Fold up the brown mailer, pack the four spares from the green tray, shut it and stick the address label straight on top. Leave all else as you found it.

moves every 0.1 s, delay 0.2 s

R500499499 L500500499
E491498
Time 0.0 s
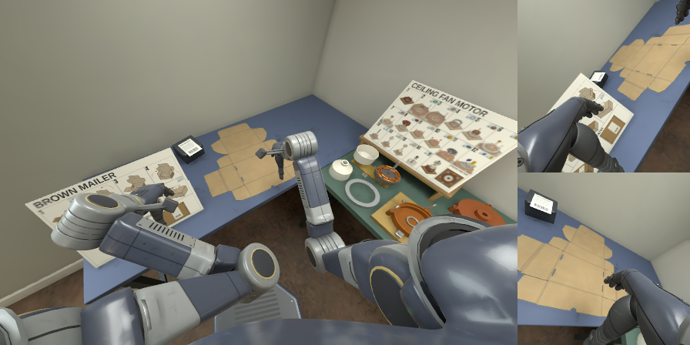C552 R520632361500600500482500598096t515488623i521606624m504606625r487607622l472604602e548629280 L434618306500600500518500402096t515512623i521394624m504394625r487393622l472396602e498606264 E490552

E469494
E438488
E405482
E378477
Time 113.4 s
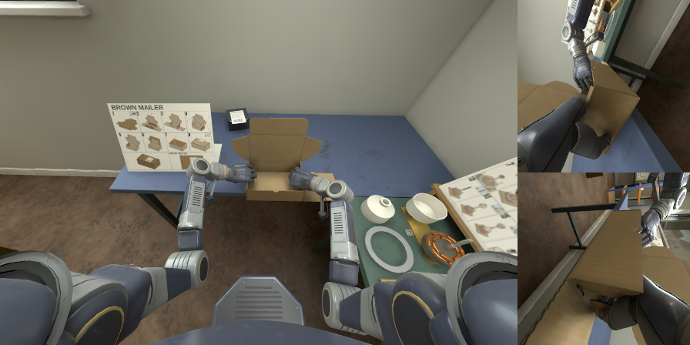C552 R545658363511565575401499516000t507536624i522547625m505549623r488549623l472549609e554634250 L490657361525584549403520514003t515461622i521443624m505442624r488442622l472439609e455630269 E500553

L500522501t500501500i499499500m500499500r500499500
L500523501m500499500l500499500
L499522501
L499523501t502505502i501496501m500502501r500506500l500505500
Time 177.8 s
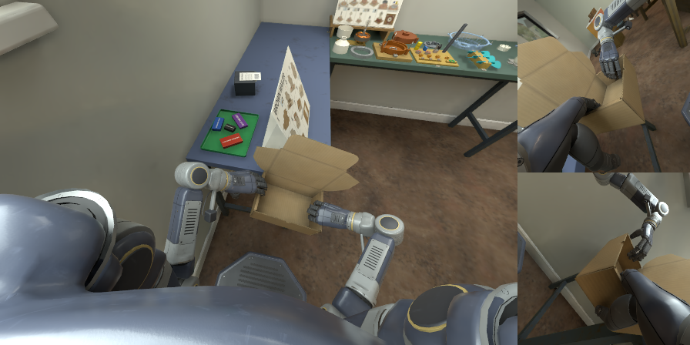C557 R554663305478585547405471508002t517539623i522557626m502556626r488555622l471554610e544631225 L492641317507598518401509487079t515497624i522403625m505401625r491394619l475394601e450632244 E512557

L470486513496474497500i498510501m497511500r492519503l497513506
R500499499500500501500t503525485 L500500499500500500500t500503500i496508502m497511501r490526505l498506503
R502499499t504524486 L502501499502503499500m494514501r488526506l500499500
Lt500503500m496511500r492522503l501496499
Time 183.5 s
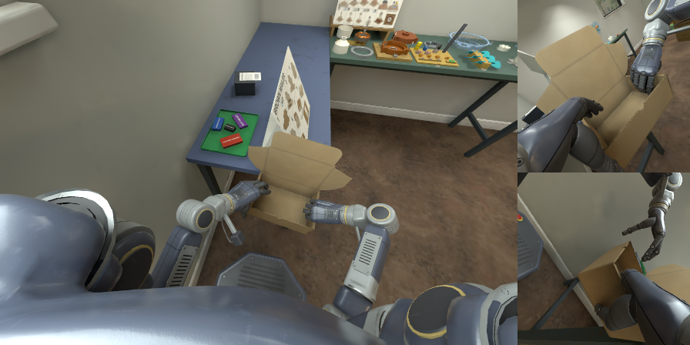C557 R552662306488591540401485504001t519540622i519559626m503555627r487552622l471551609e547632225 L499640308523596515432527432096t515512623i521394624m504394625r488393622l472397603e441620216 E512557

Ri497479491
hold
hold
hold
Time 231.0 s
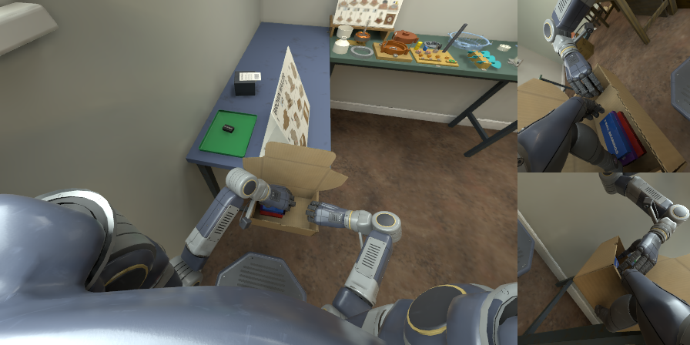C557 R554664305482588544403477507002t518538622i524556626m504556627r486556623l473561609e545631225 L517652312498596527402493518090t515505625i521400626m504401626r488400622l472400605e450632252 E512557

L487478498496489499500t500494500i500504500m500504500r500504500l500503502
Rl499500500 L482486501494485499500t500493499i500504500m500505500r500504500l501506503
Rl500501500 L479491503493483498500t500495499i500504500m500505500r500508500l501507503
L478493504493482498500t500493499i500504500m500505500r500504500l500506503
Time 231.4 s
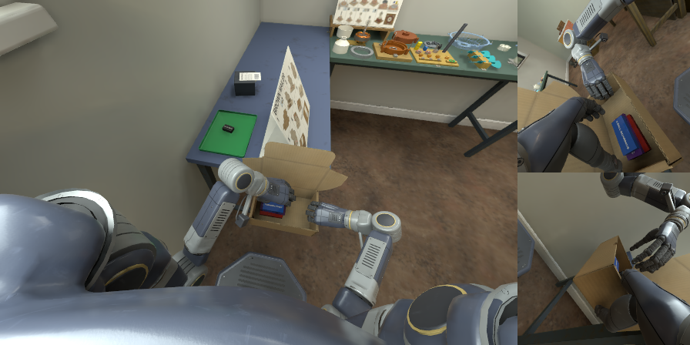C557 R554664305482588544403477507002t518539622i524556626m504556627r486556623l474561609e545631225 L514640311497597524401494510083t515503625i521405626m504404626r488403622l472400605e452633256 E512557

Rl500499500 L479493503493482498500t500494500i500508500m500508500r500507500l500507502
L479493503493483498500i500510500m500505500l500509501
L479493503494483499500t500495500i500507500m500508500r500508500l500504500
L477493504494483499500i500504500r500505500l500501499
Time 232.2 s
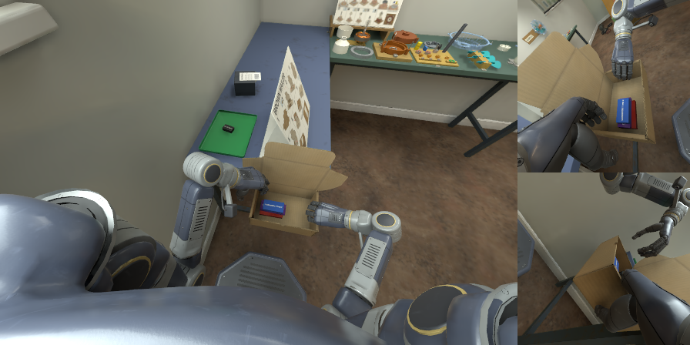C557 R554664305482588544403477507002t518539622i524556626m504556627r486556622l473561609e545631225 L494633314495600502409496459055t515489624i521419626m504419626r488417622l473415609e452633253 E512557

L451498515500488501500t500498500
L459497523501489500500
L470496532501489499500
L483494542500489499500e512498540
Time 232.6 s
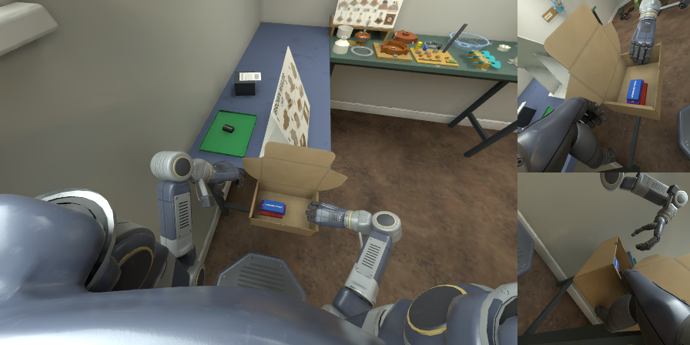C557 R554664305482588544403477507002t518539622i524556626m504556627r486556622l473561609e545631225 L475632319496600500419497442048t515485624i521422626m504421626r488421622l473419609e453633253 E512557

L492493549500489499500e513494546
L496493552501490499500
L496493552501490499500
Rt504534481l499500500 L498494552501490499500
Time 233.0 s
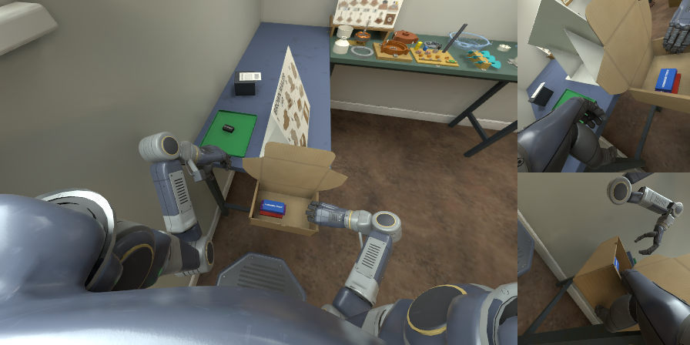C557 R554664305482588544403477507002t518539622i524556626m504556627r486556622l473561609e545631225 L466630337498600499429498430048t515485624i521422626m504421626r488421622l473419609e458631268 E512557

L500496553501491500500
L501498553501492500500
Rl500499500 L502499552501493500500
L502499552501493500500
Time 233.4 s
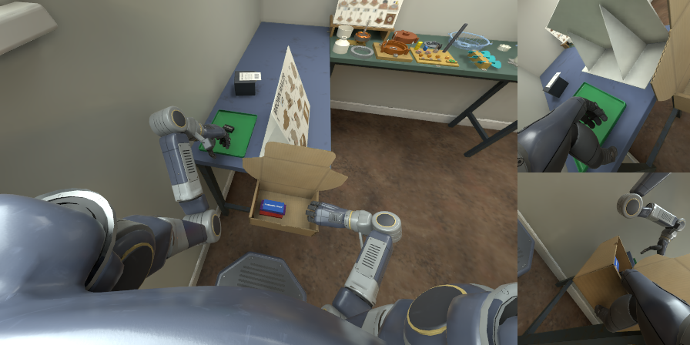C557 R554664305482588544403477507002t518539622i524556626m504556627r486556622l473561609e545631224 L465628360500600499440499420048t515485624i521422626m504421626r488421622l473419609e461626286 E512557

L502499553501492501500
Rl502499500 L502499553501492501500
L503499551502493500500
L502499542502494500500
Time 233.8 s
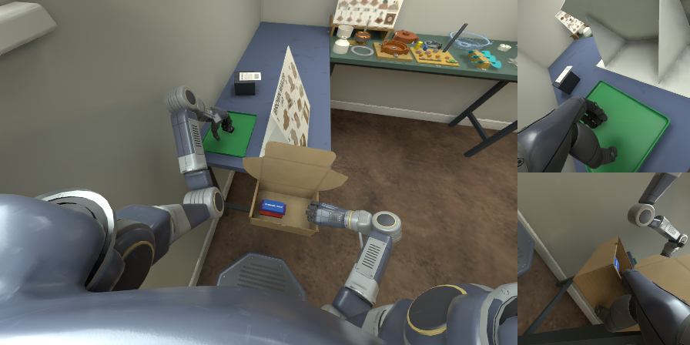C557 R554664305482588544403477507002t518539622i524556626m504556627r486556622l473560609e545631224 L465628383500600499449499414048t515485624i521422626m504421626r488421622l473419609e463617300 E512557

Rl499499500 L502499531501495501500
L501499516
hold
L501500499
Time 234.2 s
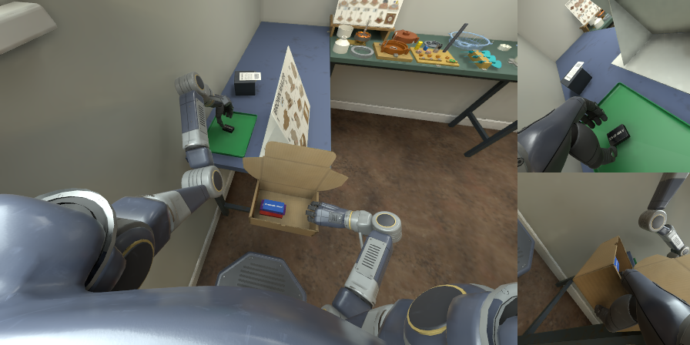C557 R554664305482588544403477507002t518539622i524556626m504556627r486556622l474560609e545631224 L466628401500600499457499410048t515485624i521422626m504421626r488421622l473419609e462607310 E512557

hold
L501501499t500497500i500503500m500503500r500503500l500502500
Rt504534481l499499500 L502507496501500500500t500496500m500502500
L504514493t500497500i500504500m500504500r500503500l500503500
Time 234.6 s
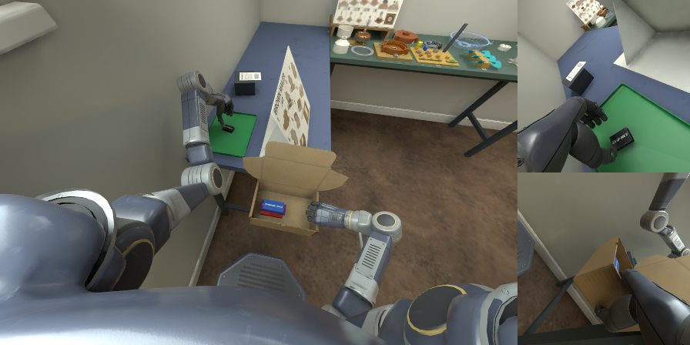C557 R554664305482588544403477507002t518539622i524556626m504556627r486556622l473560609e545631224 L466628403500600500458499409048t515485624i521422626m504421626r488421622l473419609e462607311 E512557

L504519493t500498500m500502500r500502500l500503500
L503520495500499499500t500494499i500504499m500503499r500502500l500503500
Rr502490495l499498500 L501518497t500499500i500502500m500501500e504506493
L500515498t500495499i500503499m500502499
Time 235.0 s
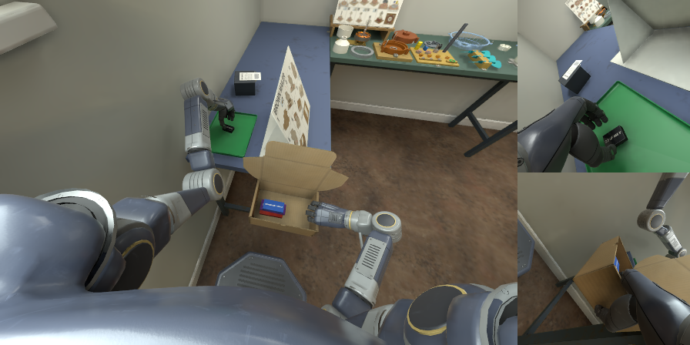C557 R554664305482588544403477507002t518539622i524557626m504556627r487556622l472559609e545631224 L467633401500600500458500409041t515481624i521426626m504425626r488425622l473423609e463610308 E512557

Lt500501500i500499500m500501500
L500502499
Rt504534481l499497500
Lt500497500i500504500m500504500r500506500l500505500
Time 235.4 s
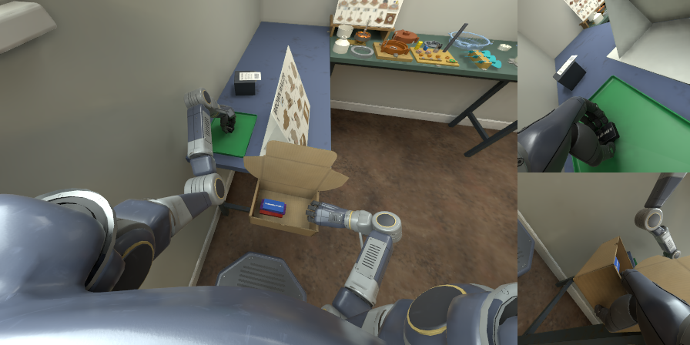C557 R554664305482588544403477507002t519539622i524557626m504556627r487556622l472559610e545631224 L468640401501600500458500409034t515477624i521429625m504427625r488426622l473424609e464612305 E512557

Li500504500
Rt504534481i497485494l500497499 L500500499i500504500m500504500r500506500l500505500
Lt500497500i500504500m500504500r500506500l500505500
Li500504500m500504500r500506500l500505500
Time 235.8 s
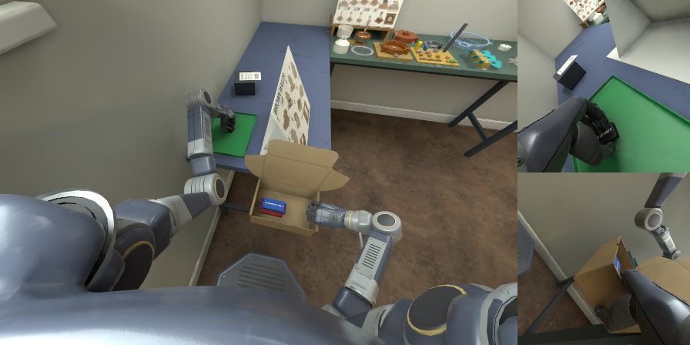C557 R554664305482588544403477507002t519539622i524557626m504556627r487555622l471557610e545631224 L468640401501600500458500409031t515477624i521430625m504430625r488430622l472428609e464612305 E512557

Lt500497500i500504500m500504500r500506500l500505500
Lt500502500i500499500m500504500r500501499l500505500
Lm500505500l500505500
Lt499497500i500501500m500499500r500502499l500502500
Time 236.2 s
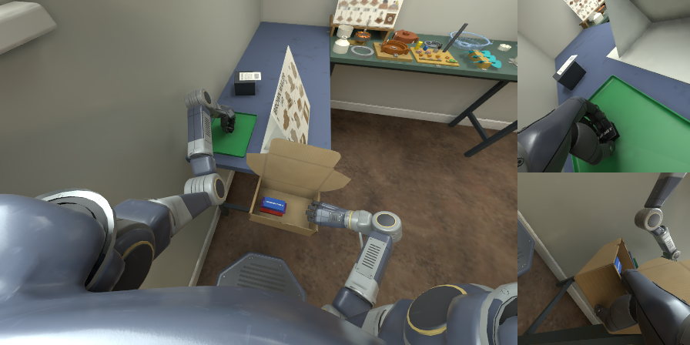C557 R554664305482588544403477507002t519539622i523557626m504555627r487555622l471556609e545631224 L468640401501600500458500409026t516476624i521434625m504434625r488436622l472434609e464612305 E512557

Lt500491499i500504500m500499500r500501500
Lt500488498i500506499m500500499
Lt500491498m500502499r500501500
Lt500491498i500506498m500504499l500501500
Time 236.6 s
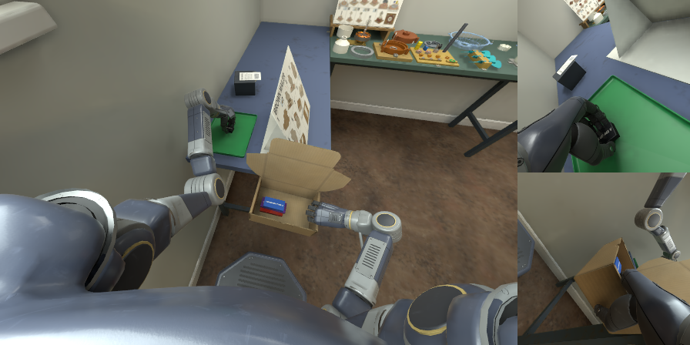C557 R554664305482588544403477507002t519539622i523557626m504555627r487555622l471556609e545631224 L468640401500600500458500409026t516476624i521434625m504435625r488437621l472438609e464612306 E512557

hold
Lr500502499
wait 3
L500498499
L500497499
L500491499501500500500
L500482499
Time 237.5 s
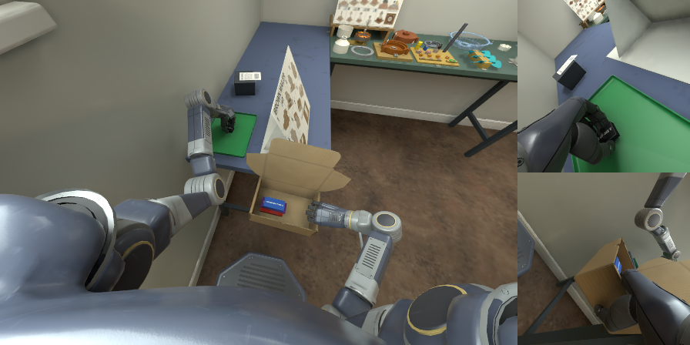C557 R554664305482588544403477507002t519539622i523557626m504555627r487555622l471556609e545631224 L468640401500600500458500409024t516475624i521435625m504436625r487437621l472438609e464612306 E512557

L500477499
L499478499
Ri497484493r501492496 L499484499
hold
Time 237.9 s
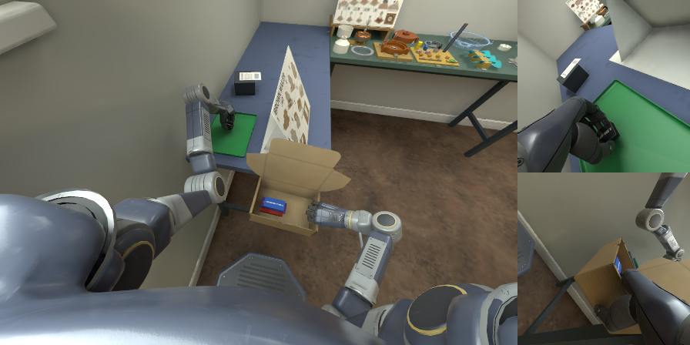C557 R554664305482588544403477507002t519539622i523557626m504555627r487555622l471556609e545631224 L468634401500600501458501409024t516475624i521435625m504436625r487437621l472438609e464611307 E512557

hold
Ri498482493
hold
L500498492
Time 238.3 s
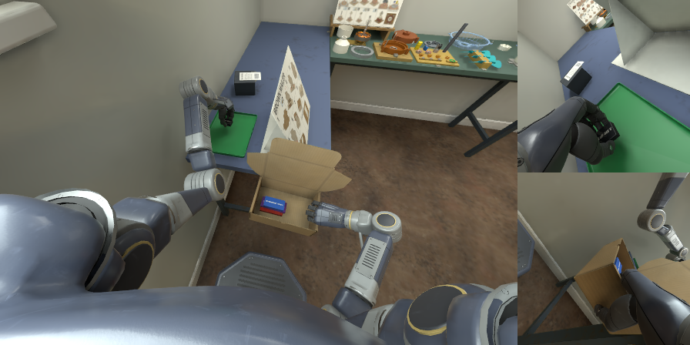C557 R554664305482588544403477507002t519539622i521557626m504555627r487555622l471556609e545631224 L468630401500600501458501409024t516475624i521435625m504436625r487437621l472438609e464610308 E512557

L499498480
L499498467
L498498455500499500500
L497498448
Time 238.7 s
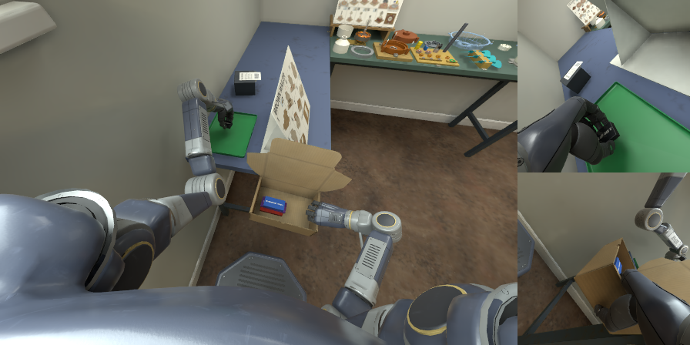C557 R554664305482588544403477507002t519539622i521557626m504555627r487555622l471556609e545631224 L467630395500600501458501409024t516475624i521435625m504436625r487437621l472438609e464612305 E512557

L497498446499499500500
L497498446499499500500
Rt503534481i499482492m500490495r501493497l499499500 L497498446499499500500
L499498446
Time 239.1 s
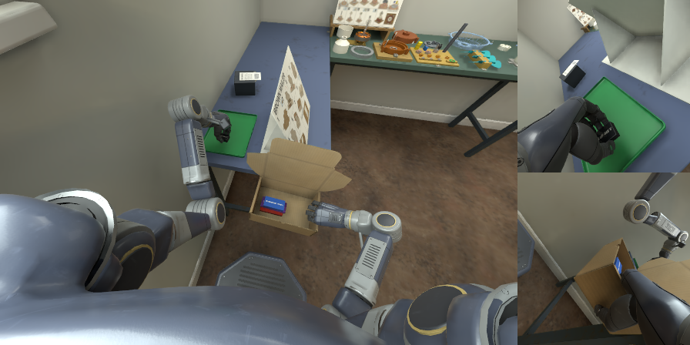C557 R554664305482588544403477507002t519539622i521557626m504555627r487555622l471556609e545631224 L466629374500600501460501408024t516475624i521435625m504436625r487437621l472438609e464622292 E512557

L501500446499499501500
Ri497484493l500497500 L503503447499499502500
L506505447499500503500
L510505448499501503500
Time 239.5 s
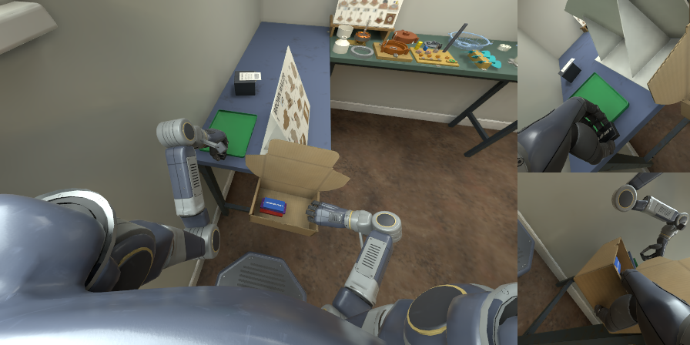C557 R554664305482588544403477507002t519538622i523556626m503555627r487555622l471557610e545631224 L466629351499600501461501408024t516475624i521435625m504436625r487437621l472438609e461630275 E512557

Ri498482492m501491496l500497499 L512505450500500503500
L520505458500499503500
L533505469499497502500
Rt503534480i500480491 L544504478499496500500
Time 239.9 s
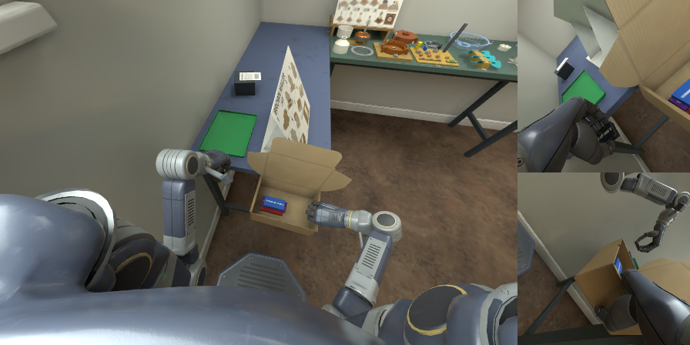C557 R554664305482588544403477507002t518539622i520557626m503555627r487554622l470555610e545631225 L470631329494600502462499408024t516475624i521435625m504436625r487437621l472438609e453633253 E512557

L550503483500496500500
L552503486500496500500
L551503487
Ri501479490l500498500 L551505487
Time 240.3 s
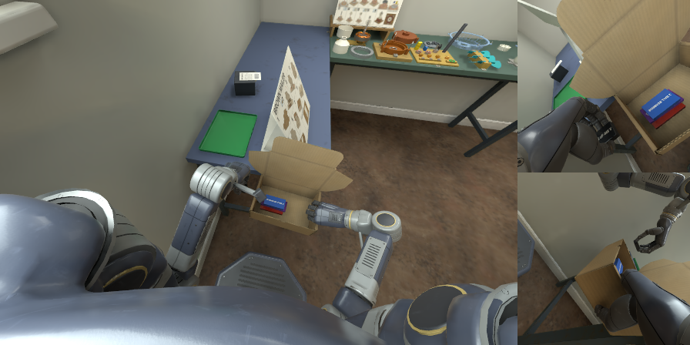C557 R554664305482588544403477507002t518539622i519557626m503555627r487554622l470554609e545631225 L487633321493600501466498406024t516475624i521435625m504436625r487437621l472438609e448632249 E512557

L550506488t499491498i499505499r500501500
L544512490500501499500
Ri499482492l500497499 L533523494
L519531497
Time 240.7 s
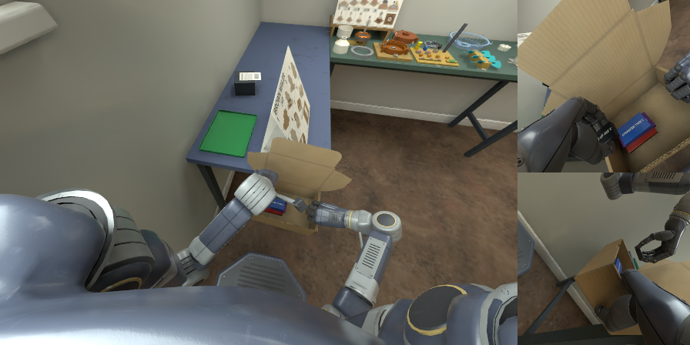C557 R554664305482588544403477507002t518538622i522556626m503555627r487554622l470555610e545631225 L511635315493600501468499405024t516475624i521435625m504436625r487437621l472438609e454633257 E512557

Ri498484493l501496499 L507532499
Ri496486494 L500526500
L498518500
Rt501534481i497484494 L499510500t499495499i500502499m500501499r500501500
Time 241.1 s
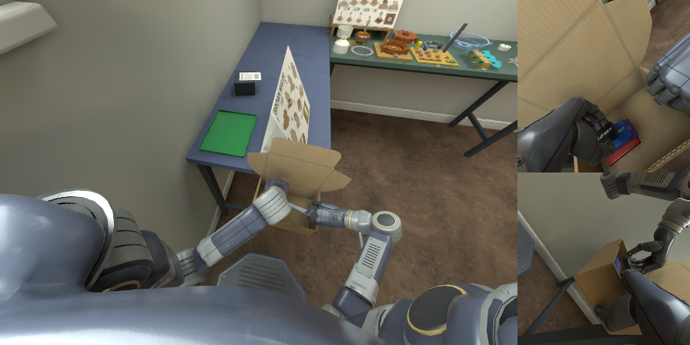C557 R554664305482588544403477507002t519538622i525556626m503555627r487554622l470554610e545631225 L519647314493600501467498406024t515475624i520435625m504436625r487437621l472438609e453633257 E512557

Ri498482493r501495498 L499505500t501500500i500501500m500501500r500501500
Lt500502500i500498500m500498500r500498500l500498500
Ri497484493 L499501499t500503500i500497500m500497500r500496500l500497500
Ri496485494r501494497l501496499 Lt499503500i500496500m500495500r500495500l500495500
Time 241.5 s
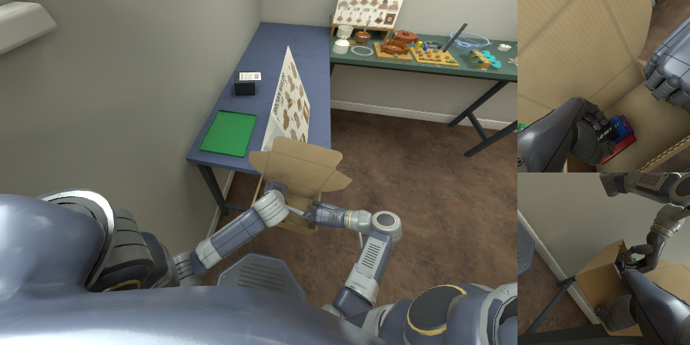C557 R554664305483588544403477507002t519538622i524556626m503555627r487554622l471554610e545631225 L518653315493600501467498406026t516476624i521434625m504435625r487437622l472438609e450633255 E512557

Lt500505500i500494500m500492500r500491500l500491500
Lt500502500i500494500r500492500l500489500
Ri497483493 Lt500501500i500494500m500494500l500491500
hold
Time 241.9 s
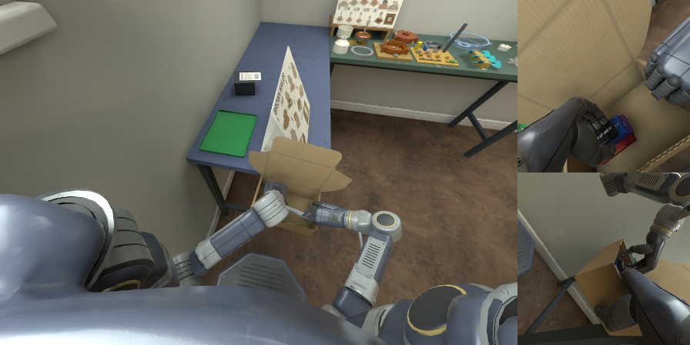C557 R554664305483588544403477507002t519538622i523557626m503555627r487554622l471553610e545631225 L518653315493600501467499406036t515480624i521429625m504429625r487430622l472431609e450633254 E512557

Li501497500
Rt501534481i499481492r501495498 Li500501500
Li500502500
Ri498483493l502497499 Lm501498501
